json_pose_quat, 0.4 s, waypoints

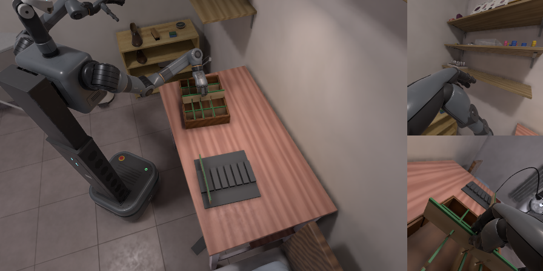R 496 -468 140, -7 -7 -100, -77 -63 10, 0, tips 16 40 123, 24 56 125, 6 54 124, -14 42 57. L 556 65 498, 40 -74 -54, -90 -21 -38, 96, tips 17 13 122, 29 -106 123, 6 -107 125, -18 -107 121. Base. Camera -440 -927 1187, 51 26 -82, 43 -90 -2
{"right": {"position": [0.496, -0.468, 0.140], "rotation": [0.047, 0.902, -0.428, -0.017], "gripper": 0.000, "thumb": [0.016, 0.040, 0.123], "index": [0.024, 0.056, 0.125], "middle": [0.006, 0.054, 0.124], "ring": [-0.014, 0.042, 0.057]}, "left": {"position": [0.556, 0.065, 0.498], "rotation": [0.142, 0.630, -0.611, 0.457], "gripper": 0.096, "thumb": [0.017, 0.013, 0.122], "index": [0.029, -0.106, 0.123], "middle": [0.006, -0.107, 0.125], "ring": [-0.018, -0.107, 0.121]}, "base": [0.000, 0.000, 0.000]}

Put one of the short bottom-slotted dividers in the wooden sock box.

{"right": {"position": [0.495, -0.468, 0.126], "rotation": [0.046, 0.902, -0.429, -0.017], "thumb": [0.022, 0.070, 0.108], "index": [0.023, 0.038, 0.117], "middle": [0.006, 0.041, 0.116], "ring": [-0.013, 0.042, 0.057]}}
